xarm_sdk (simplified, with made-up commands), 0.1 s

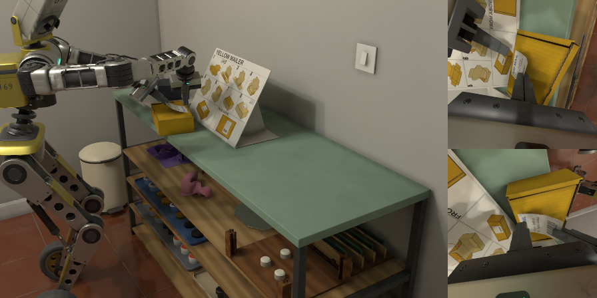R 563 -80 114, 0 38 -93, -100 -6 -3, 0. L 486 -46 112, 71 4 -71, -71 -4 -71, 0. Base. Camera 338 -1935 751, 18 89 -41, 98 -21 -3
right.set_servo_cartesian([562.9, -79.5, 114.2, -178.3, 22.0, -86.1])
right.set_gripper_position(0)
left.set_servo_cartesian([486.3, -46.0, 111.7, -135.0, 0.1, -86.7])
left.set_gripper_position(1)
base.move(0.0, 0.0, 0.0)

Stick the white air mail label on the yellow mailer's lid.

right.set_servo_cartesian([551.7, -46.7, 93.2, -178.3, 22.0, -86.3])
right.set_gripper_position(1)
left.set_servo_cartesian([480.7, -46.7, 97.7, -135.0, 0.2, -86.8])
left.set_gripper_position(0)
base.move(0.1, 0.0, 0.0)
